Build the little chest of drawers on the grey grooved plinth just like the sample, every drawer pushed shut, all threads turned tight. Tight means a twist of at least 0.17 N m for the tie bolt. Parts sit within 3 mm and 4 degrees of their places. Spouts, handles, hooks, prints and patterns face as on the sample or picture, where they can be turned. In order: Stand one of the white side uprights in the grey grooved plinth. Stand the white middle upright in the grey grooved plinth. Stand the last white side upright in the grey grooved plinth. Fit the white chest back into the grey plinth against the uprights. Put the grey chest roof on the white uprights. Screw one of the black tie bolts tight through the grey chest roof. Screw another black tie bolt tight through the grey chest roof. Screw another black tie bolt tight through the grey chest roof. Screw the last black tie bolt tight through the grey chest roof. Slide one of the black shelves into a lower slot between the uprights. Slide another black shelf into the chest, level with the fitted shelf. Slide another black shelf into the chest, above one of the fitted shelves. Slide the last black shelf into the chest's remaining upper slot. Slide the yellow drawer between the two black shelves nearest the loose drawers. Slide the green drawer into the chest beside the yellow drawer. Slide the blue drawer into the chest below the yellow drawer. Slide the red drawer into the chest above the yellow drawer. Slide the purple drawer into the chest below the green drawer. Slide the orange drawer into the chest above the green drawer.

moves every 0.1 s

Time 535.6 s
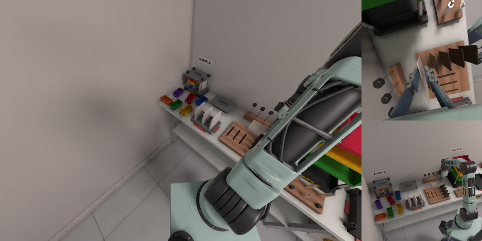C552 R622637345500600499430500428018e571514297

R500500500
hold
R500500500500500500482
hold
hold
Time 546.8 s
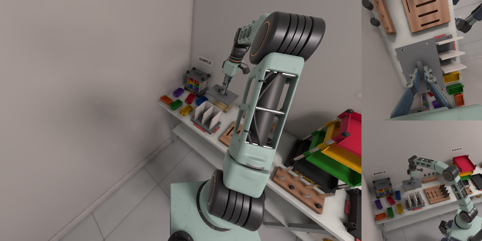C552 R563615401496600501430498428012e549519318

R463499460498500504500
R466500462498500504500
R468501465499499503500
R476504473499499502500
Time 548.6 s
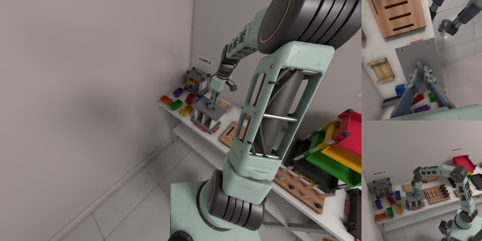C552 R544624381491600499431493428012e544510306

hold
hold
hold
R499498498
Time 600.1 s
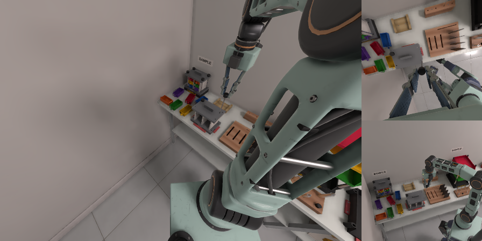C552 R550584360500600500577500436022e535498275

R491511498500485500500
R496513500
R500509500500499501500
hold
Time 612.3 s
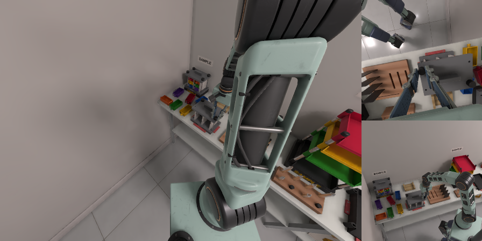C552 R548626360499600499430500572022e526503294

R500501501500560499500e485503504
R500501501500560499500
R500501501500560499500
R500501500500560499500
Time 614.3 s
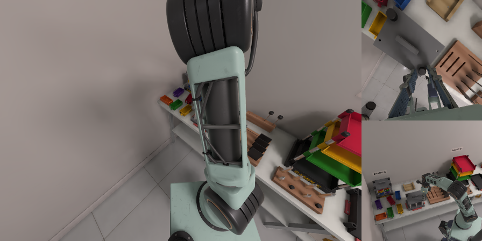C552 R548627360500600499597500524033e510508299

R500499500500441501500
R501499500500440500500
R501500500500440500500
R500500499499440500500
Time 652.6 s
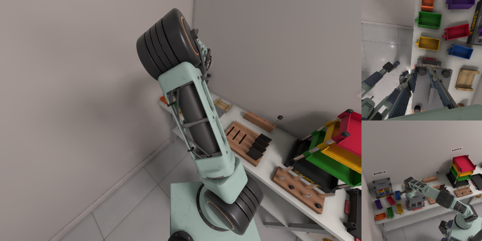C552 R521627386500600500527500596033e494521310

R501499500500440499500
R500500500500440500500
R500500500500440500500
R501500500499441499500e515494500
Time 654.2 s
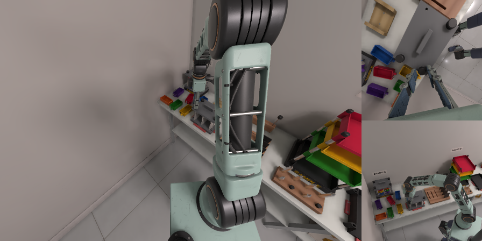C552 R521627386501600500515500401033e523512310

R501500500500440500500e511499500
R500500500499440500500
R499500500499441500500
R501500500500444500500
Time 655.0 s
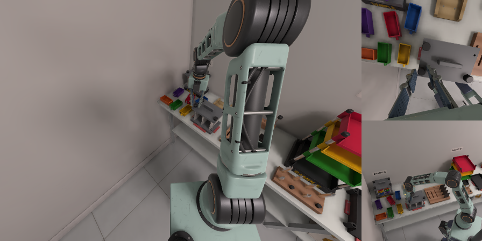C552 R521627386500600500595500468033e530512311

R500500500500501500467
hold
hold
hold
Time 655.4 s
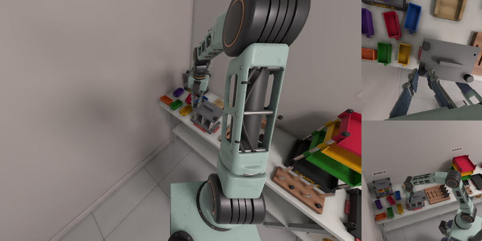C552 R521627386500600500595500468023e530512311

hold
hold
R500500500500503500500
R500500500500517500500
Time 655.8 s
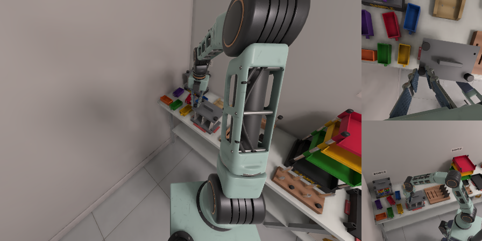C552 R521627387500600500593500463022e530512311

R500500500500534500500
R500500500501548500500
R500500500501556500500
R500499500501559500500e484500498
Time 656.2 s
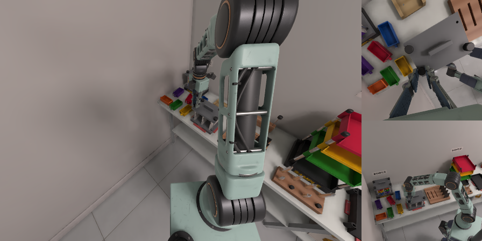C552 R521627386500600500545500410022e526512311

R500499500501559501500
R499499500501560501500
R499499500501560500500
R499499500501559500500
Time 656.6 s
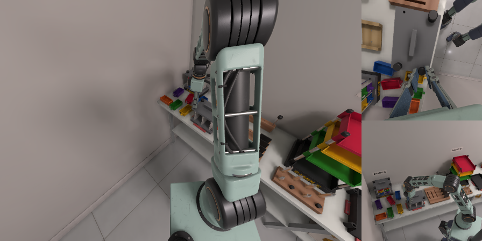C552 R521627386500600499458499409022e520513311

R499499500502560500500e484501498
R499499500502560500500
R499499501502559500500
R499499501501559500500
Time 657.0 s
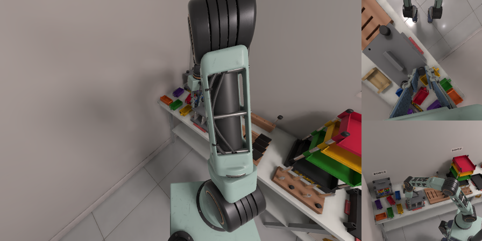C552 R521627386500600499403499475022e514514310

R499499501501560500500
R499499501501560500500e481504498
R499499501501560500500
R499499501501559500500
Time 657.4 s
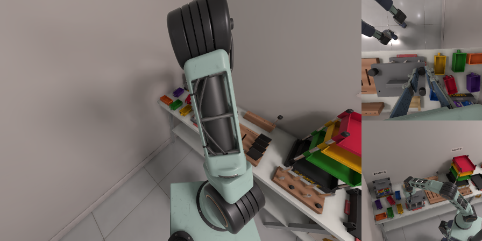C552 R521627386499600499420500560022e507516310

R500499500501559500500
R499499500501559499500
R499499500501560499500e478509499
R499499500501560500500
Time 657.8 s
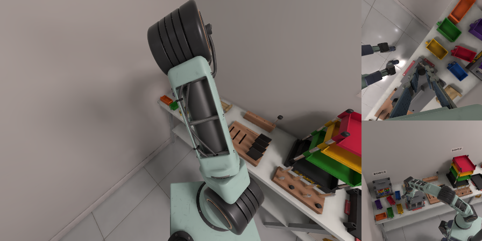C552 R521627386500600500496500600022e499519310

R499499500501560500500
R499499500501560500500
R499499499501560500500e479513500
R499499499501560500500
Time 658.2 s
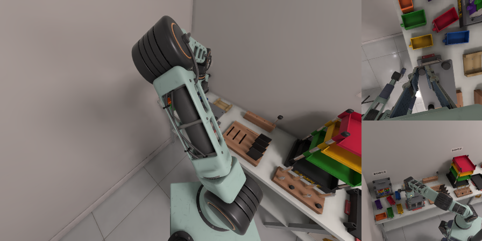C552 R522627386500600500575500566022e491524311

R499499499501560500500
R498499499501560500500
R498499499501556500500
R498499499500535500500
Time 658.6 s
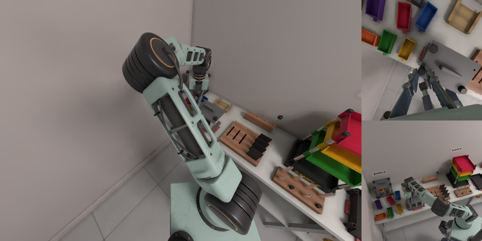C552 R522627386500600500599500489022e483530312

R498499499500512500500
R498499499500502500500
hold
R498499499500496500511
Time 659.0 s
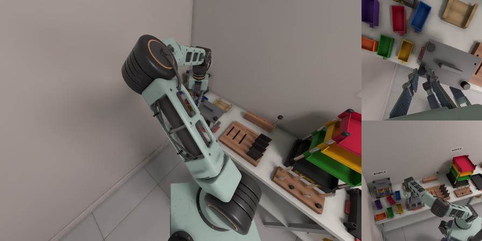C552 R522627387500600500599500484022e482531312

R498499499500482500500e502496498
R499499499500465500500
R501501499500452499500
R501501499500444499500
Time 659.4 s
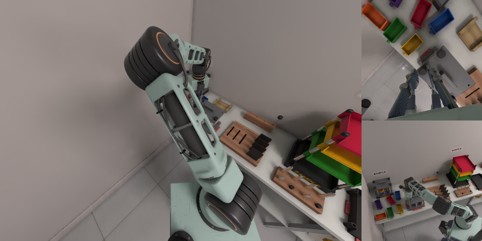C552 R521627386500600500592500540033e486527311

R501500500500441500500
R501500500499441500500e518488499
R501500500500441499500
R500500500500440499500
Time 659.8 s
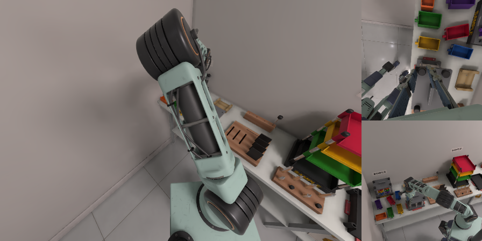C552 R521627386500600500527499596033e494521310

R501499500500441500500
R500499500499440500500
R500500500499440499500
R500500500500441499500e515493500
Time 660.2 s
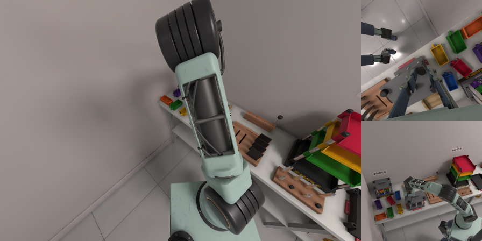C552 R521627386501600500442500582033e503517310

R501500500500440500500
R500500500499440500500
R500500500499440500500
R500500500500441500500
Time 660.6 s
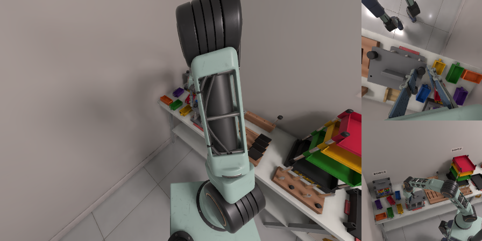C552 R521627386500600500400500506033e510514310

R501499500500440500500
R501500500500441499500e512498500
R500500500500440499500
R500500500499441500500
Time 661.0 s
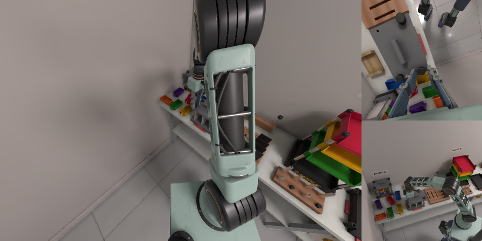C552 R521627386500600500433500426033e516513310

R501500500499440500500
R500500500500441500500
R499500500500441499500
R500500500500441499500
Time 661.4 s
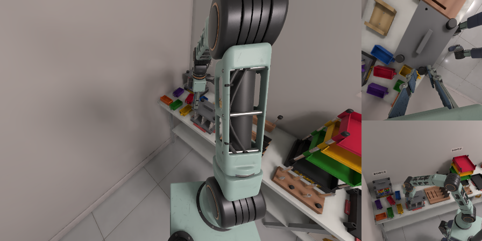C552 R521627386500600500515500401033e523512310

R500500500499440500500e511499501
R501500500499440500500
R500500500500440500500
R500500500500444500500
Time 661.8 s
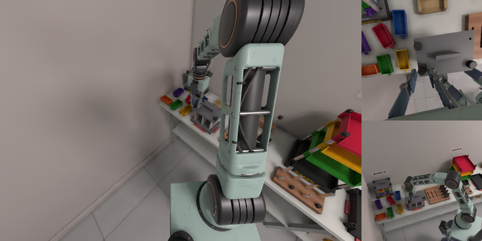C552 R521627386500600500586500449033e528512311

R500499500500466500500
R500500500500488500500
R500500500500498500500
hold
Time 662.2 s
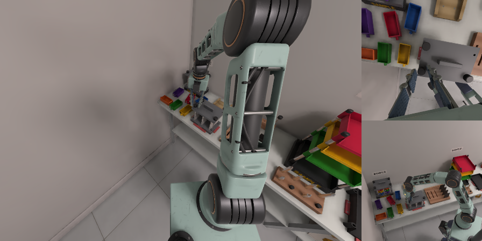C552 R521627386500600500595500468033e530512311

R500500500500500500467
hold
hold
hold
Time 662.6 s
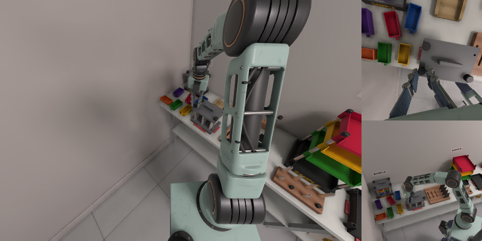C552 R521627386500600500595500468023e530512311

hold
hold
R500500500500503500500
R500500500500518500500
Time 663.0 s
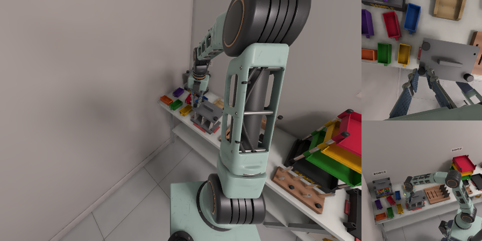C552 R521627386500600500593500464022e530512311

R500500500500534500500
R500500500500548500500
R500500500501555500500
R500500500501559500500e484500498
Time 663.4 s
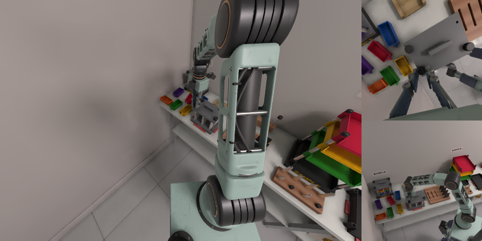C552 R521627386500600500545500411022e526512311

R500500500501559501500
R500500500501560501500
R500500500501560500500
R499500500501560500500
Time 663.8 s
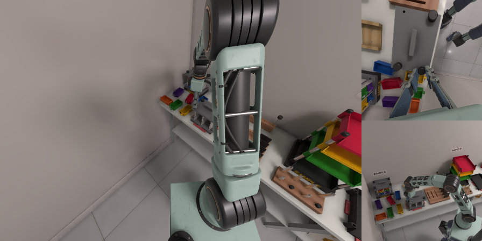C552 R521627386500600499459499409022e520512311

R499500500501560500500e483502498
R499500500501560500500
R499500500501559500500
R500500500501559500500
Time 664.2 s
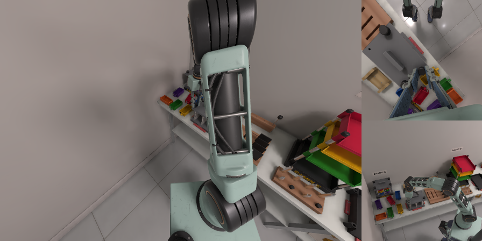C552 R521627386500600500403500475022e514513310

R499500500501560500500
R499500501500559500500e481505500
R499500501500559500500
R499500500501560500500
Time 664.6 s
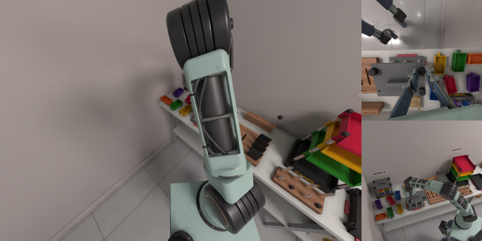C552 R521627386500600500420500560022e507515310

R499501500501560500500
R499501500501559501500
R499501500501560501500e480509501
R499501500501560501500
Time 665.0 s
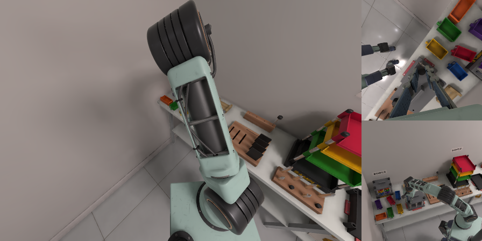C552 R521627386500600500496500600022e499519310

R499501500501560500500
R499501500501560500500
R499501500501560500500
R499501499501559500500e479515500
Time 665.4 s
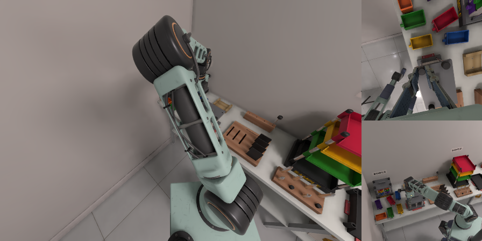C552 R522627387500600500576500565022e491524311

R498501499501559500500
R498501499500559500500
R498501499500556500500
R498501499500535500500
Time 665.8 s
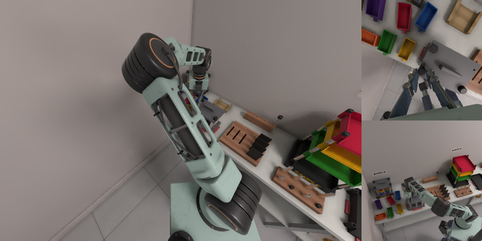C552 R522627387500600500599500489022e483530312

hold
hold
hold
R498501499500482500511
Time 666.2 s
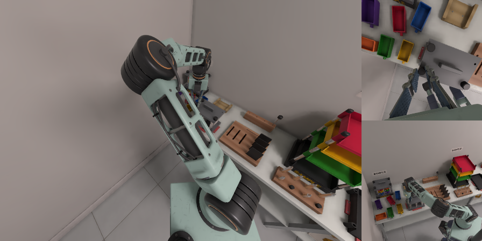C552 R522627387500600500599500487022e482531312

R498501499500464500500e508491499
R499501500499451500500
R501501500499444499500
R502500500500440500500
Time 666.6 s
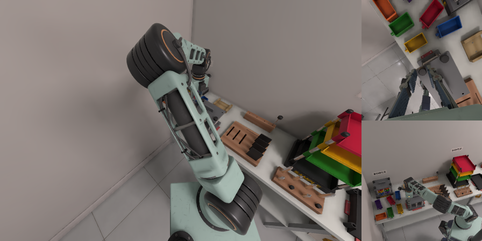C552 R521628386500600500581500558033e487526311

R501499499500440500500
R500499500500440500500
R500500500500440499500e517490498
R501500500500441499500
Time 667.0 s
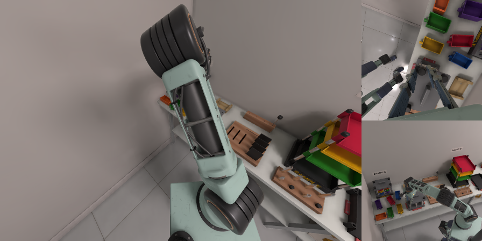C552 R521627386500600500505500600033e496520310

R501500500499441500500
R501500500499440500500
R500500500500440500500
R500499500500441500500e515493499
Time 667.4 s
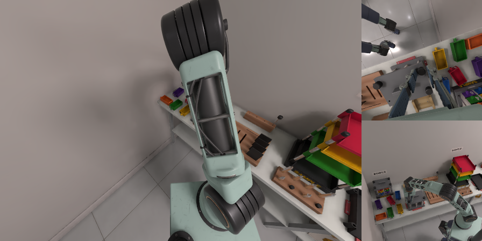C552 R521627386500600500425500567033e505516310

R500500500500441500500
R500500500500441499500
R501500500500440499500
R500500500499440500500
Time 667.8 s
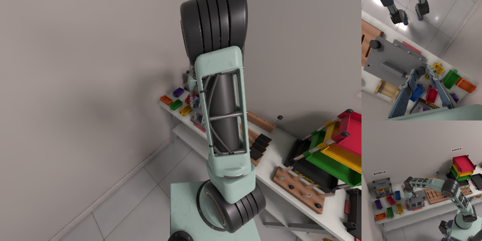C552 R521627386500600500401500484033e511514310

R500500500499440500500
R500500500500440500500
R501500500500440499500e512498500
R501500500500441499500
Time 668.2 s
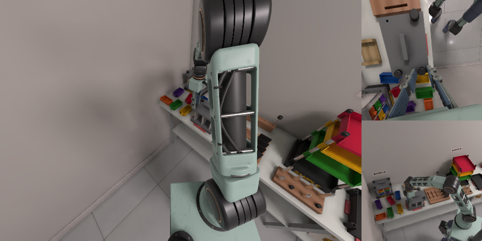C552 R521627386500600500451500413033e518513310

R500500500499441500500
R500500500499441500500
R500500501500440500500
R500500500500441500500
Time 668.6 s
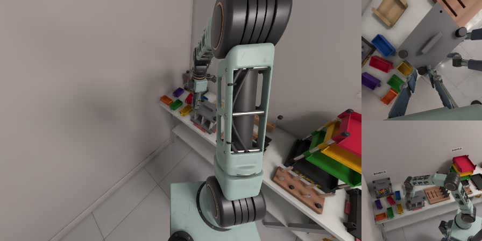C552 R521627387500600500536500407033e524512311

R501500499500440499500
R500500500500440499500e510500500
R500500500500445500500
R500500500499465500500
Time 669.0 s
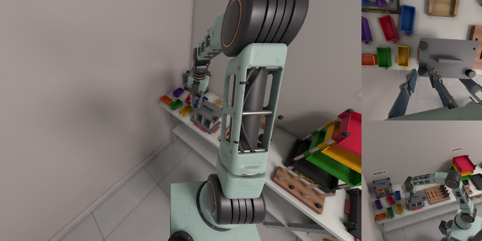C552 R521627386500600500593500463033e529512311

hold
R499500500500498500500
hold
R500500500500501500467
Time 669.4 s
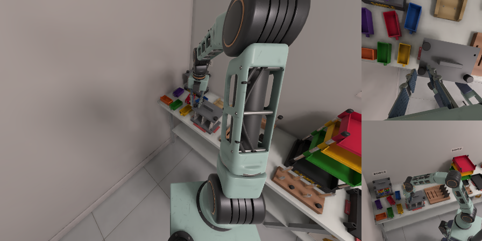C552 R521627386500600500595500468033e530512311

hold
R500500500500500500500
hold
hold
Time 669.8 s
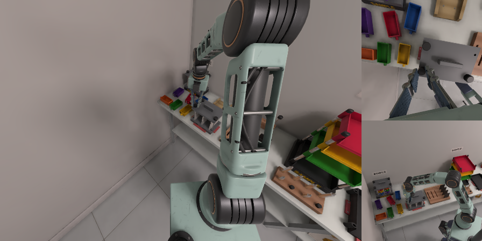C552 R521627386500600500595500468023e530512311

hold
R501500500500503500500
R500500500500517500500
R500500500501533500500
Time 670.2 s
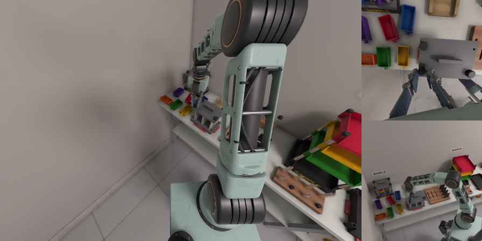C552 R521627386500600500588500452022e530512311

R500500500501546501500
R500500500501553501500
R500500500501557501500e485500499
R500500500501558501500
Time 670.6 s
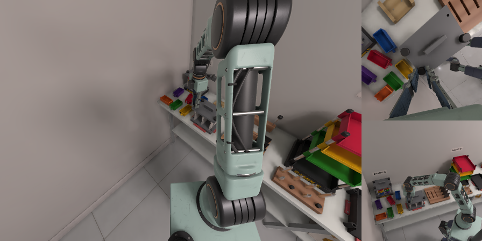C552 R521627386500600499527499404022e524512311

R500500500501559501500
R500500500502558500500
R500500500502557500500
R500500500502557500500
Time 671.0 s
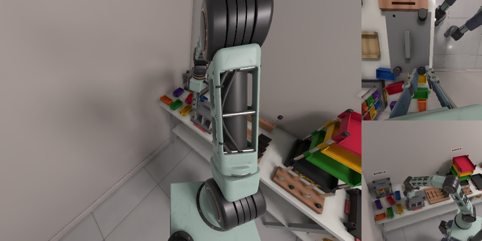C552 R521627386500600499444499417022e519513311

R500500500502557500500
R499500500502558500500e483502497
R499500500501558500500
R499500500501558499500
